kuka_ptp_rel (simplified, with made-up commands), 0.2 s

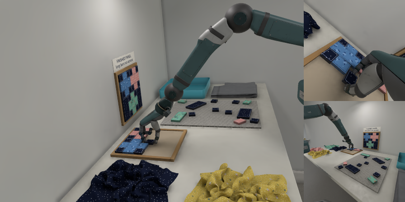R joints 16 59 83 1 6, 714 -164 24, 2 6 -100, 94 -35 0, 18, tips 15 24 124, 15 71 125, 6 44 72. Torso joints 664. Base. Camera 685 837 518, 0 -95 -30, -99 3 -10

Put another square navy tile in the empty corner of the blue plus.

GRIP(18.7)
SET_thumb({thumb_x -0.1, thumb_y -2.8, thumb_z 0.3})
SET_index({index_x -0.1, index_y 2.0, index_z 0.5})
